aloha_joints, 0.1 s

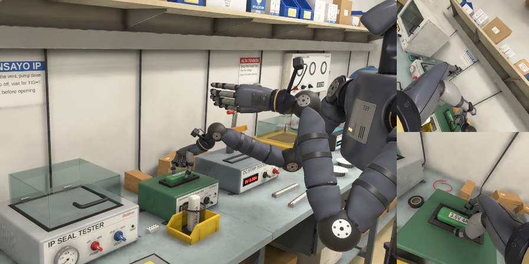R joints 20 22 2 91 7 -72 50, 623 -384 1041, 26 22 -94, 70 -71 3, 31, tips 15 14 124, 15 78 126, 7 43 71, -10 41 62, -21 40 56. L joints 39 15 -32 136 13 -67 116, 495 -20 1430, 34 -94 1, -94 -34 -1, 96, tips 15 12 123, 21 -106 124, 4 -106 125, -13 -107 122, -28 -104 102. Torso joints 896. Camera 678 1099 1568, -8 -97 -23, -100 7 5
[0.675, 0.256, -0.556, 2.367, 0.231, -1.175, 2.016, 1.00, 0.015, 0.012, 0.123, 0.021, -0.106, 0.124, 0.004, -0.106, 0.125, -0.013, -0.107, 0.122, -0.028, -0.104, 0.102, 0.355, 0.387, 0.027, 1.593, 0.125, -1.256, 0.874, 0.32, 0.015, 0.014, 0.124, 0.015, 0.078, 0.126, 0.007, 0.043, 0.071, -0.010, 0.041, 0.062, -0.021, 0.040, 0.056, 0.896]

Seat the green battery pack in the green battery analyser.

[0.675, 0.256, -0.556, 2.367, 0.231, -1.176, 2.016, 1.00, 0.015, 0.012, 0.123, 0.021, -0.106, 0.124, 0.004, -0.106, 0.125, -0.013, -0.107, 0.122, -0.028, -0.104, 0.102, 0.361, 0.389, 0.028, 1.603, 0.128, -1.271, 0.873, 0.35, 0.015, 0.013, 0.124, 0.015, 0.080, 0.126, 0.007, 0.044, 0.074, -0.010, 0.041, 0.064, -0.021, 0.040, 0.057, 0.896]
